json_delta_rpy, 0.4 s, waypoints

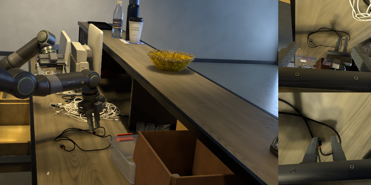R 681 71 30, 17 8 -98, 80 57 19, 24. L 531 250 174, 17 -62 -76, 97 26 0, 110. Camera 406 -1380 600, 29 92 -27, 96 -27 9

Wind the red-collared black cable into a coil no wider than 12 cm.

{"right": {"position": {"x": 10.8, "y": -32.5, "z": 31.6}, "rotation": {"roll": -2.1, "pitch": 1.4, "yaw": 7.5}, "grip": 0.25}, "left": {"position": {"x": -0.7, "y": 0.3, "z": 0.1}}}
